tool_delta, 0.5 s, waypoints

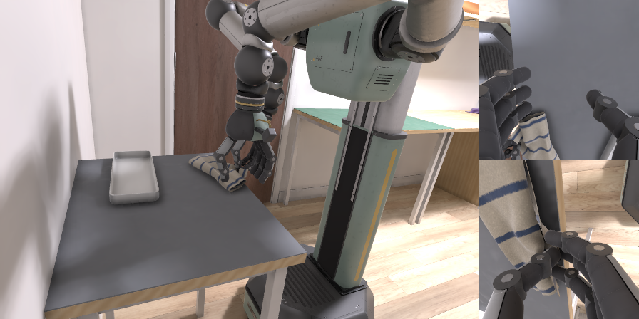R 38 347 838, -30 94 -19, 87 35 34, 0, tips 0 -7 145, 23 -6 144, 0 7 149, -23 -5 144. L 31 265 598, 0 100 0, -92 0 -39, 63, tips 0 41 145, 23 -39 147, 0 -39 147, -23 -40 147. Base. Camera 380, 3 36 93, 100 -9 0

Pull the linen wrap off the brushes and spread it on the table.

R500489494496500499500t500513494i500499500m500485494r500499500 L500500500500500500501t500500500i500500500m500500500r500500500 B500500500
